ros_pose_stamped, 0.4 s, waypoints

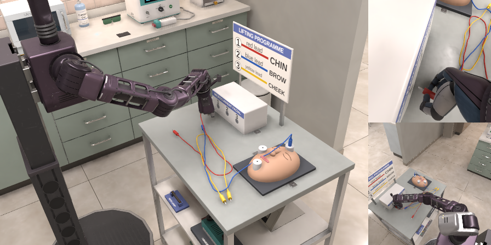R 614 -80 33, 39 52 -76, -25 -74 -63, 3, tips 17 26 90, 16 46 92, 6 38 52, -8 36 47, -18 35 43. Base. Camera -94 -1254 938, 36 74 -57, 87 -48 -8
pose: {position: {x: 0.6138, y: -0.0802, z: 0.0328}, orientation: {x: -0.920, y: 0.188, z: -0.147, w: 0.311}}
gripper: {position: 0.0031}
thumb: {thumb_x: 0.0170, thumb_y: 0.0262, thumb_z: 0.0900}
index: {index_x: 0.0161, index_y: 0.0460, index_z: 0.0920}
middle: {middle_x: 0.0056, middle_y: 0.0377, middle_z: 0.0523}
ring: {ring_x: -0.0082, ring_y: 0.0359, ring_z: 0.0466}
little: {little_x: -0.0183, little_y: 0.0349, little_z: 0.0427}
base: {forward: 0.0000, left: 0.0000, turn_left: 0.000}

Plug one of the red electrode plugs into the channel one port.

pose: {position: {x: 0.6185, y: -0.0803, z: 0.0359}, orientation: {x: -0.918, y: 0.230, z: -0.127, w: 0.298}}
gripper: {position: 0.0000}
thumb: {thumb_x: 0.0168, thumb_y: 0.0333, thumb_z: 0.0867}
index: {index_x: 0.0169, index_y: 0.0378, index_z: 0.0869}
middle: {middle_x: 0.0056, middle_y: 0.0378, middle_z: 0.0526}
ring: {ring_x: -0.0082, ring_y: 0.0356, ring_z: 0.0466}
little: {little_x: -0.0178, little_y: 0.0341, little_z: 0.0434}
base: {forward: 0.0000, left: -0.0001, turn_left: 0.000}
